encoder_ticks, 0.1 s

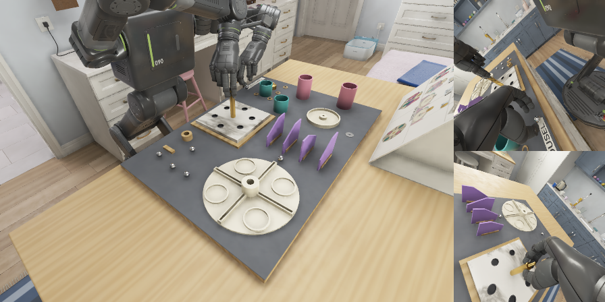R joints 129 6 -107 103 -79 102 -31, 414 1 1001, 0 0 -100, 49 -87 0, 7, tips 13 36 124, 24 59 125, 6 58 124, -10 40 59, -21 40 53. L joints 77 70 -63 131 109 -70 -31, 315 205 934, 0 0 -100, 0 100 0, 30, tips 15 -24 124, 24 -70 125, 6 -69 125, -10 -40 66, -21 -39 60. Torso joints 231. Base. Camera 841 -497 1341, -51 55 -66, 76 65 -5
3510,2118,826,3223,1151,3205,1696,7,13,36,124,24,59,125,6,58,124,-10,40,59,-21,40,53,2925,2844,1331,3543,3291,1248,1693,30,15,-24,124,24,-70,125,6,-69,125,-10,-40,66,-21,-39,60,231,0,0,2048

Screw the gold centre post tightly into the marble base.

3444,2077,846,3061,1282,3327,1944,0,17,56,116,22,50,122,6,50,120,-10,41,56,-21,41,52,2926,2842,1331,3543,3290,1246,1695,30,15,-25,125,24,-70,125,6,-69,125,-10,-41,66,-21,-39,60,231,0,0,2048
